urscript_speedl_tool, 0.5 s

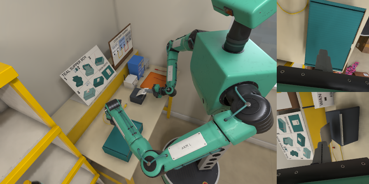R 11 931 883, -86 33 39, 30 94 -13, 0. L -190 883 537, -3 100 2, 92 4 -39, 0. Base. Camera 1931, -5 73 68, 100 6 0

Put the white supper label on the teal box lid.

speedl(in_tool([-0.226, -0.021, -0.018, 0.00, 0.00, 0.00]), a=5) # right
rq_move(255) # right
speedl(in_tool([-0.001, -0.002, 0.001, 0.00, 0.00, 0.00]), a=5) # left
rq_move(255) # left
set_base([0.000, 0.000, 0.000])
